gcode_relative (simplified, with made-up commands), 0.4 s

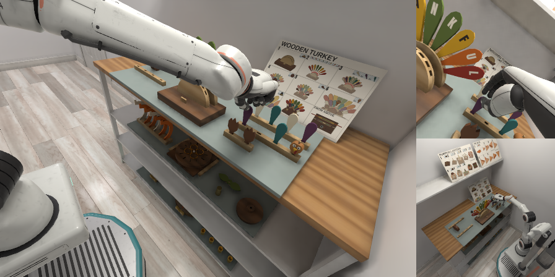R 738 -132 977, 40 10 -91, 89 21 41, 11, tips 23 70 171, 29 102 178, 5 103 177, -14 57 94, -31 56 85. Base. Camera 253 -458 1297, 54 54 -65, 77 -62 12

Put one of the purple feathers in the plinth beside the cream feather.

G91 G1 X0.5 Y-0.7 Z-18.0 A0.0 B0.0 C0.0 S10.8
